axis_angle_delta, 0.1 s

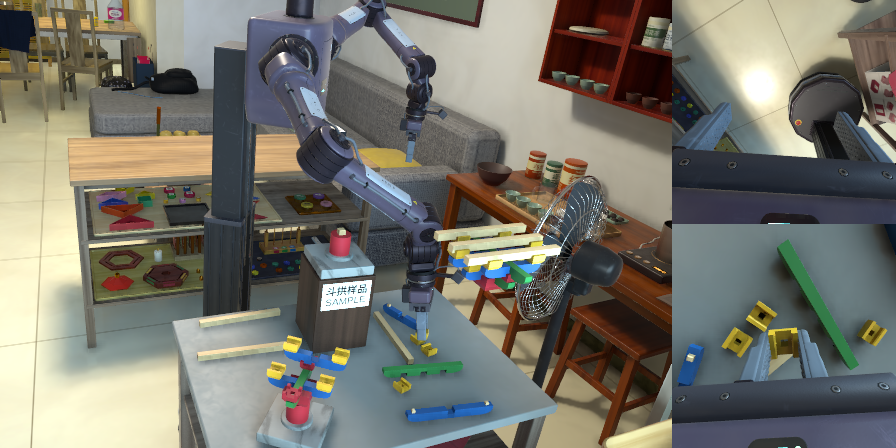R 479 -383 71, 17 -17 -97, -12 -98 15, 27. L 397 332 290, 0 0 -100, 0 -100 0, 110. Base. Camera 357 -1580 854, -8 91 -41, 99 14 10

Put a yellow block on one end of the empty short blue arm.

right position: 0.7 4.3 0.8; rotation: 0.24 -0.17 -0.96 8.4; gripper: 0.0
left position: 0.1 0.0 0.0; rotation: -0.87 0.50 0.04 0.1
base: 0.0 0.0 0.0
